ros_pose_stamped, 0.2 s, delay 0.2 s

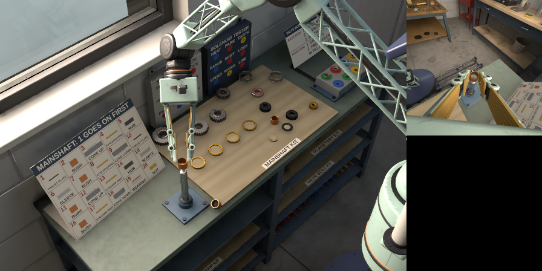R 625 456 253, -54 47 -70, 65 76 0, 29. Camera -238 1136 1531, 50 -45 -74, -68 -73 -2
pose: {position: {x: 0.6248, y: 0.4562, z: 0.2531}, orientation: {x: -0.319, y: -0.864, z: -0.136, w: 0.365}}
gripper: {position: 0.0293}

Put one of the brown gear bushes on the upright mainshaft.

pose: {position: {x: 0.6236, y: 0.4570, z: 0.2464}, orientation: {x: -0.318, y: -0.869, z: -0.131, w: 0.356}}
gripper: {position: 0.0198}
